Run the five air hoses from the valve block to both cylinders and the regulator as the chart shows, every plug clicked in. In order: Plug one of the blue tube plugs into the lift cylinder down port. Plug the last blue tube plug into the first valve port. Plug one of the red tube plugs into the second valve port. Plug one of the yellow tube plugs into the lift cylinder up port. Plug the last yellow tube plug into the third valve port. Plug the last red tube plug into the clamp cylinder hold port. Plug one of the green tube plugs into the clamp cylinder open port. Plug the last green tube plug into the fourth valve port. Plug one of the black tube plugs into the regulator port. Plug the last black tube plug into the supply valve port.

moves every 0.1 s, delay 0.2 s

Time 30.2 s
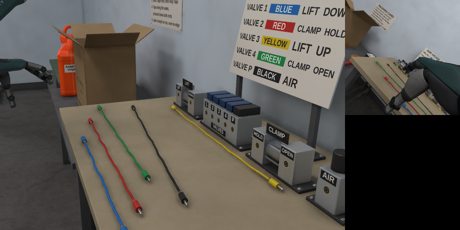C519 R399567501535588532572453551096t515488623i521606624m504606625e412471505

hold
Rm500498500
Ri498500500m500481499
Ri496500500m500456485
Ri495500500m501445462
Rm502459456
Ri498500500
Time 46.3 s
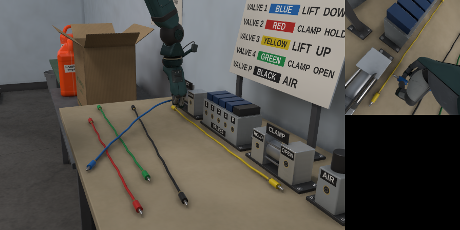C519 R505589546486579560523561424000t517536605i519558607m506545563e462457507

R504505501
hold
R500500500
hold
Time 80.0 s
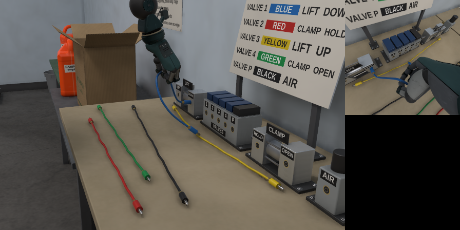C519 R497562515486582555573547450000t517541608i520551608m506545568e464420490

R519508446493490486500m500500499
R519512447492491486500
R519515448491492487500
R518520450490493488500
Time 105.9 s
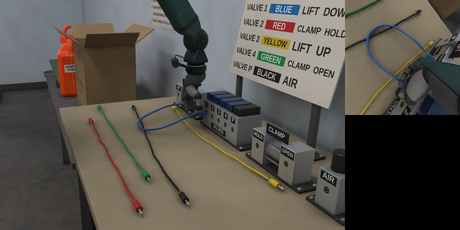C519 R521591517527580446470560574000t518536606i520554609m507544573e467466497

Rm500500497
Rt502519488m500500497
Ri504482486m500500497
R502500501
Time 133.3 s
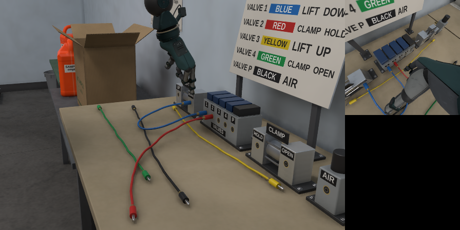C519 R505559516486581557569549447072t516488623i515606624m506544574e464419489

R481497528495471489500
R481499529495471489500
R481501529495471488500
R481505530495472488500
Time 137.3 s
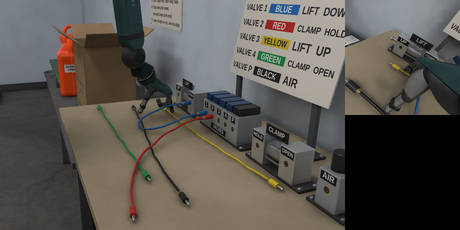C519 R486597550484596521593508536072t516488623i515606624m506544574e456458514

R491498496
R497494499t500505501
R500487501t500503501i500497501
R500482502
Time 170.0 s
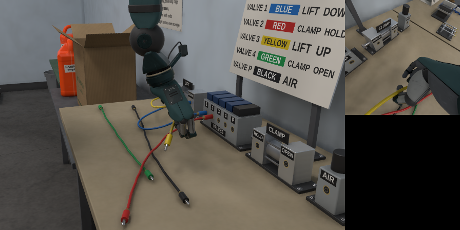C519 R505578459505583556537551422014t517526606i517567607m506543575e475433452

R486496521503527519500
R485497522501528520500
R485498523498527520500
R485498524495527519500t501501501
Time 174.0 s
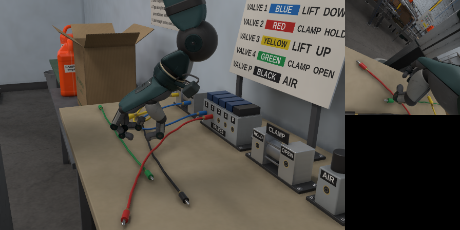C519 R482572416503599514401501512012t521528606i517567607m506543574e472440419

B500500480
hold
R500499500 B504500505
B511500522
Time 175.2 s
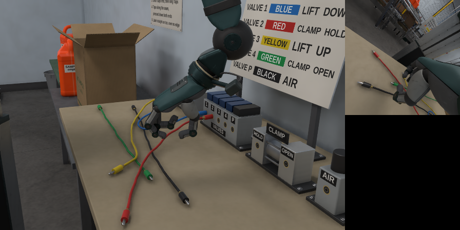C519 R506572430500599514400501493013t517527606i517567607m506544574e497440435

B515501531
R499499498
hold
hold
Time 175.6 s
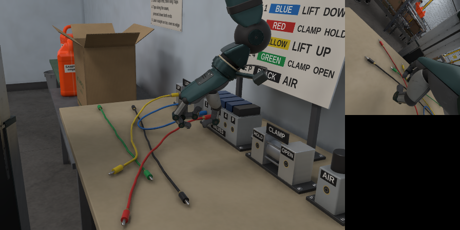C519 R516572443498599514402501481013t517527606i517567607m506544574e504440444

hold
hold
hold
hold
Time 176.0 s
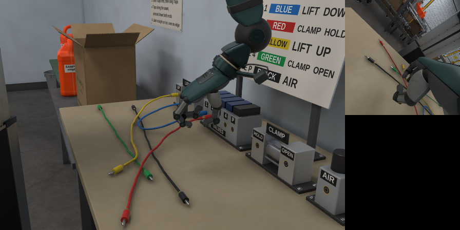C519 R515572442498599514402501481013t517527606i517567607m506544574e504440444

R492501502t500499500i500501500
R484503505500499500500
R474505508500498500500
R466505511500497500500
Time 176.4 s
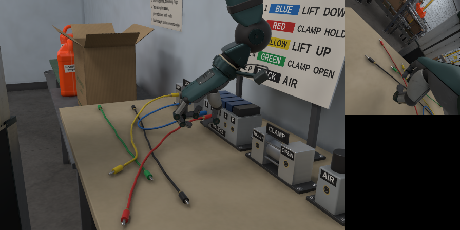C519 R513572443498599514402501481014t517527606i517567608m506544574e504439444

R457504514499496500500
R451503515499495500500
R447503516499493500500
R446506516499492500500
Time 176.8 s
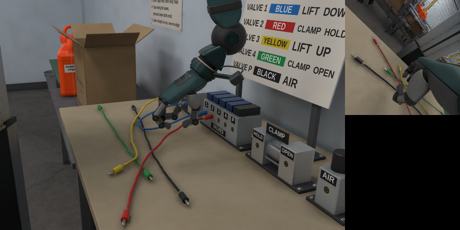C519 R499574447498599513403501476015t517526606i517568608m506544574e503436451

R451514515498492500500
R458522512498492500500
R469527506499494500500
R479528501
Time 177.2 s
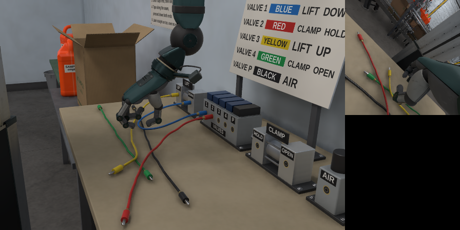C519 R478579454497599510406501466015t517526606i517568608m506544574e502439463

R489523496500501500500
R495516493500503500500
R499508495
R500503498
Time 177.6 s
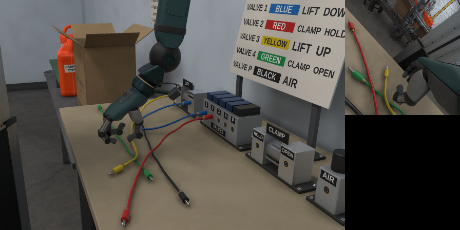C519 R470589454497599510407501463015t517526606i517568608m506544574e502449464

hold
hold
hold
hold
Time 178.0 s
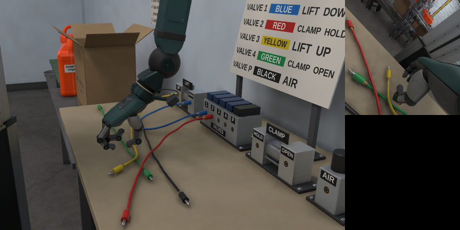C519 R470591453497599510407501464015t517526606i517568608m506544574e503450463

hold
R500505494500503501500
R499511489500506501500
R499514485500508500500
R499514485500508500500
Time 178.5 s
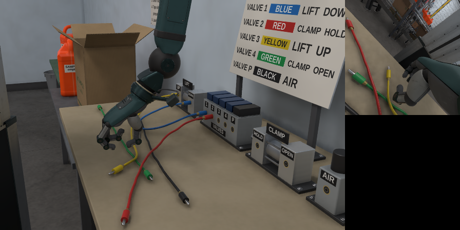C519 R469592452497599510406500467015t517526606i517568608m506544574e503452460

R499512488500507500500
R499511491500505500500
R499510496
R500509498500501500500
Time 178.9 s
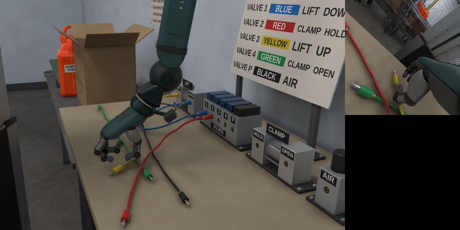C519 R469597446497599510403500477015t517526606i517568608m506544574e504457451

R504506498500502500500
R508503496500503500500
R509501495500503500500
R508500494500503500500
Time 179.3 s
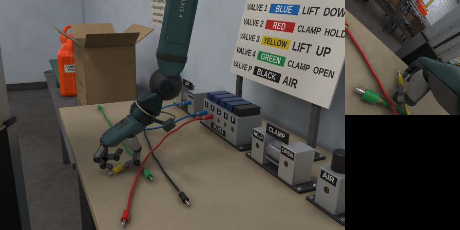C519 R470600445498599510402500480015t517526606i517568608m506544574e504460449

R509500494500503499500
R508500495500503499500
R505500497500502500500
hold
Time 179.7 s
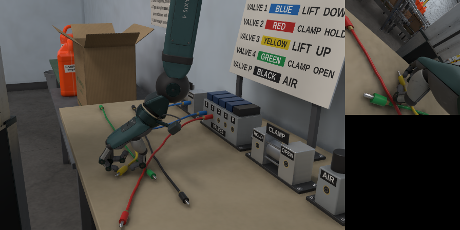C519 R474601443499599511401500484015t517526606i517568608m506544574e505460445

hold
hold
hold
hold
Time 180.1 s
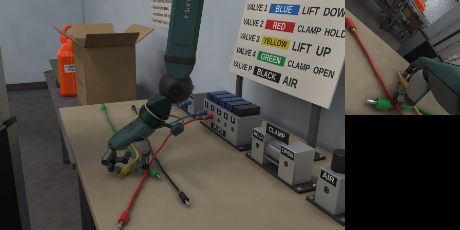C519 R475601442499599511401500485015t517526606i517568608m506544574e505460444

hold
R498501502500499500500
R496502504500498500500
R496504504
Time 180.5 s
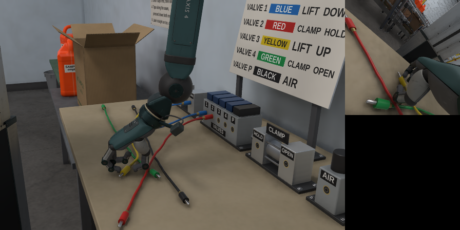C519 R475601442499599511401500485015t517526606i517568608m506544574e505460445

R498505502t500505500i500495500
R499504501
R500503500500500499500i500495500
Ri500495500
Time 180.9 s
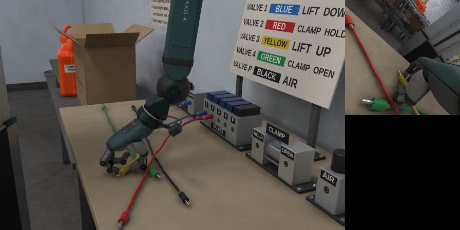C519 R473602443498599510401500483011t517529606i517566608m506544574e504462447

R501501500500500500500
Rt500501498i500497499m500500499
Rt501509495i502491495m500500497
Rt502516491i503485491
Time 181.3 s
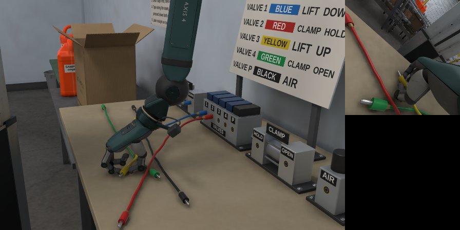C519 R473602444498599510401500483007t517531607i518561607m506544574e504462447

Rt502516492i503485491m500500497
Rt502518492i502484492m500500497
Rm500500497
Ri502483491m500500497
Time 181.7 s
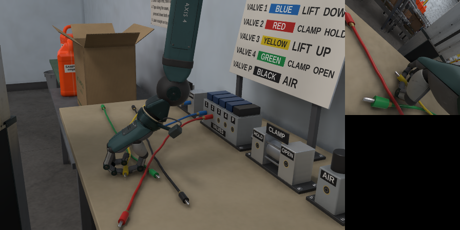C519 R473603443498599510401500483001t517535604i520558605m506544571e504462447

Rt504517490m500500497
Rm500500497
hold
Rm500500497
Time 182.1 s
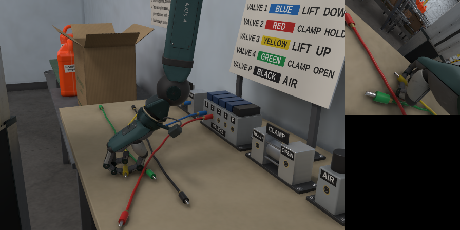C519 R473603443498599510401500483000t517536605i519558607m506544567e504462447

hold
hold
Rm500501499
R500500500
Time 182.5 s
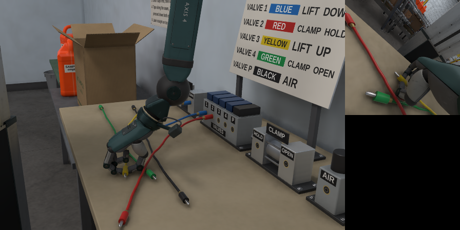C519 R473603444498599510401500483000t517536605i519558607m506544564e504462447

R500493500
R500484500501499499500
R501474502504495497500
R502468505507489495500
R505465511510482493500
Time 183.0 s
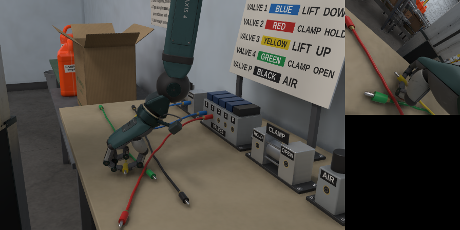C519 R473598444499599511402501482001t517536605i519558607m506545563e505455447

R508466515512477491500
R510470519513474490500
R512477521512472491500
R513484523512471491500
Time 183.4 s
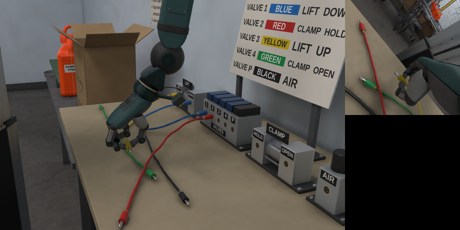C519 R476584449505596526411517458001t517536605i519558607m506545563e503438452

R514490524511471491500
R514494524511471491500
R515496525510470492500
R516499525510470492500
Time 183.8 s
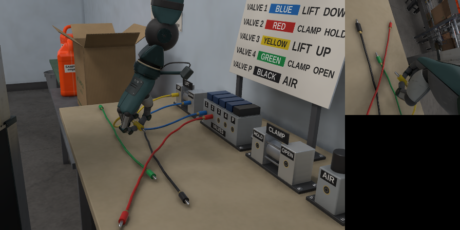C519 R481578460503590543438536430001t517536605i519558607m506545563e500431462

R516500526509470491500
R517501527508471491500
R517502529508471491500
R518504530507471491500
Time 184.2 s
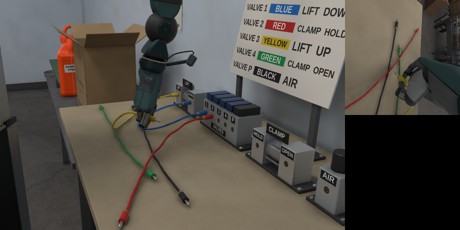C519 R487577472492584554477551417001t517536605i519558607m506545563e498430470

R518505530506472492500t504517491i503483489
R519506528505476493500
R518508525504481494500
R518507518503487496500
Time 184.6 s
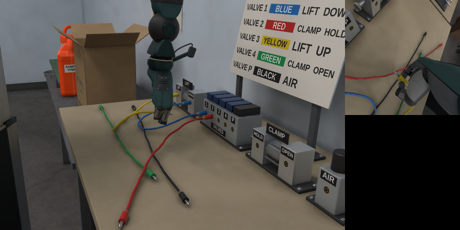C519 R494579484478580556517559421001t517536605i519558607m506545563e495432477

R517505511501494498500
R511502505
R504501502500500499500
hold
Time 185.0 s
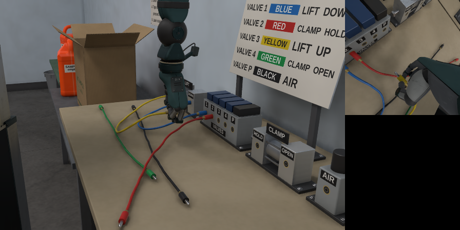C519 R501581491474580554532560427001t517536605i519558607m506545563e495434479

hold
hold
hold
R500500499500500500500
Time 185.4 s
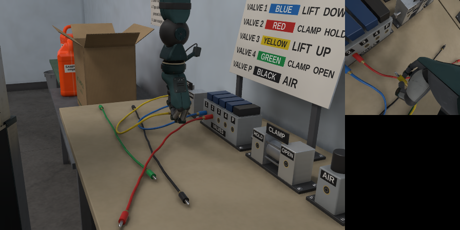C519 R501582492474580554532560427001t517536605i519558607m506545563e495434479

hold
Rt504517491i503483488
hold
hold
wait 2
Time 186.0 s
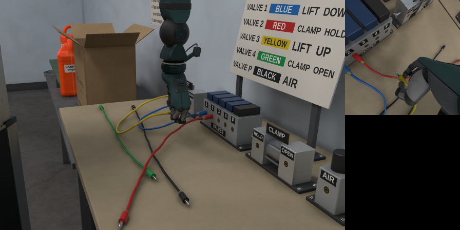C519 R501582491474580554532560427001t518535605i519558606m506545563e495434479

hold
hold
R501500501
R506501502
R512502505
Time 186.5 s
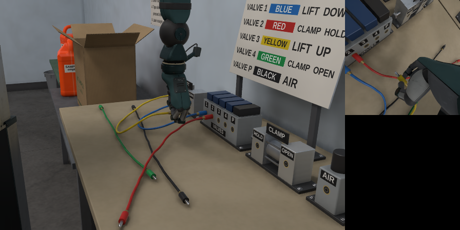C519 R501582491474580554532560427001t518535605i519557606m506545563e495434479

R520504508
R526507510
R532509512
R534511514
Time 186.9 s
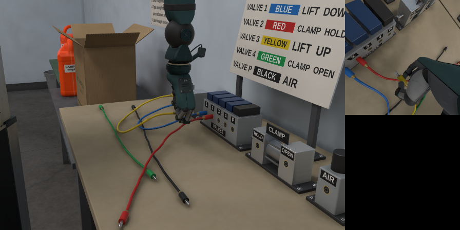C519 R507583494474580554532560427001t518535605i519557606m506545563e496437479

R530514512
R523516509
R515514506
R509511504
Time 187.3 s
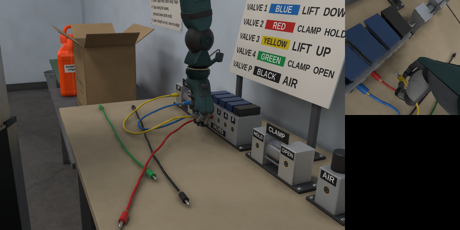C519 R520588499474580554532560427001t518535605i519557606m506545563e497446479

R504506502
hold
hold
hold
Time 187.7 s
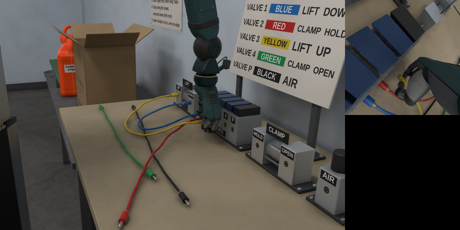C519 R523592501474580554532560427001t518535605i519557606m506545563e497450479

hold
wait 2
R502499500502496496500
R504499500503493492500
R505498500504492490500
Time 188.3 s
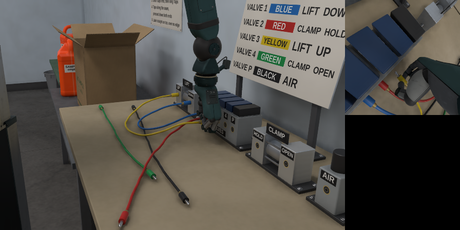C519 R524592501475580555535560428001t518535605i519557606m506545563e497449479

R505498500503493491500
R504499500502495494500
hold
hold
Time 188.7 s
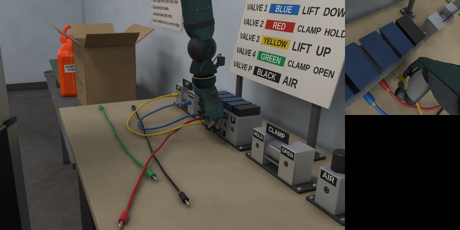C519 R526591501478580556548558435001t518535605i519557606m506545563e498448478

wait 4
R500500501
R501500502
R502500502
R504499501
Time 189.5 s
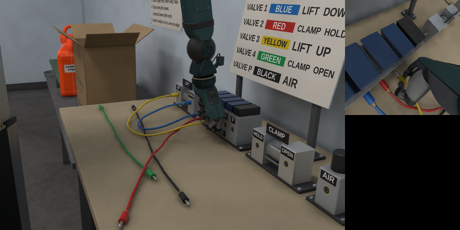C519 R526591501479580556549558435001t518535605i519557606m506545563e497448479

R504500501
R504500501
R504500502
R504499502
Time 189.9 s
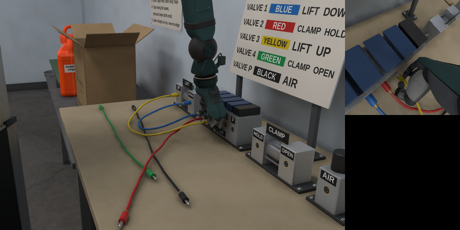C519 R527591501478580556549558435001t518535605i519557606m506545563e498449478

R504499502
hold
hold
hold
hold
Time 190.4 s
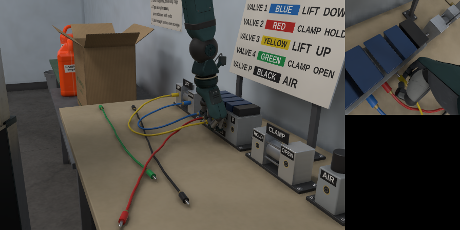C519 R527591502479580556548558435001t518535605i519557606m506545563e497449479

R501499500
R499499499
R496500499
R494500498
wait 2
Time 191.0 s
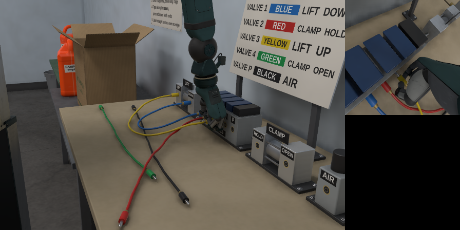C519 R526591501479580556549558435001t518535605i519557606m506545563e497448479

hold
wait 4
R500498500
R501496500
R502496501
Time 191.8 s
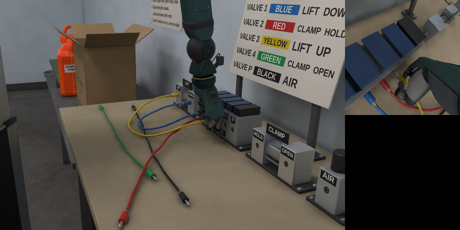C519 R526591501479580556549558435001t518535605i519557606m506545563e497448478

R504498501
R504500502
R504500502
R503500501
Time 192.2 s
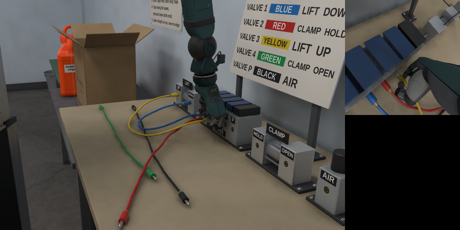C519 R527590501479580556549558435001t518535605i519557606m506545563e497447478

R504499501
hold
hold
hold
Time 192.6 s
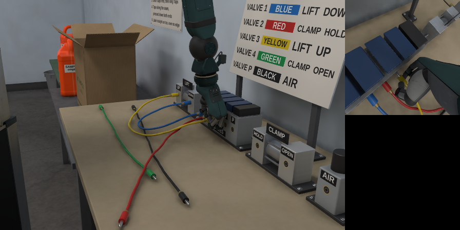C519 R527590502478580556549558435001t518535605i519557606m506545563e497448478

R504499502
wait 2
R501499500
R498499499
R496499498
